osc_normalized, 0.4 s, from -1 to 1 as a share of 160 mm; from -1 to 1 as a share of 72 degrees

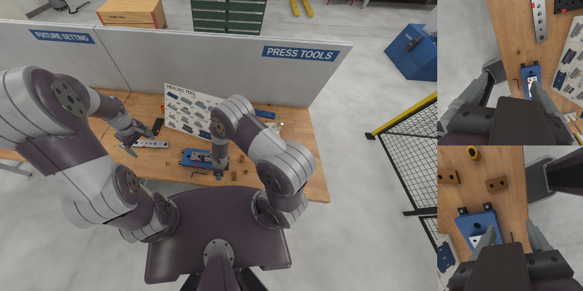R 283 -34 96, 1 0 -100, -98 21 -1, 66. L 357 297 312, 1 0 -100, 82 -58 0, 94. Base. Camera 7 -4 863, 50 -4 -86, -9 -100 0

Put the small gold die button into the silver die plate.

[-0.008, 0.001, 0.001, 0.000, -0.003, 0.000, -0.40, -0.008, 0.002, 0.002, 0.000, 0.000, 0.000, -1.00, 0.358, -0.018, 0.000]
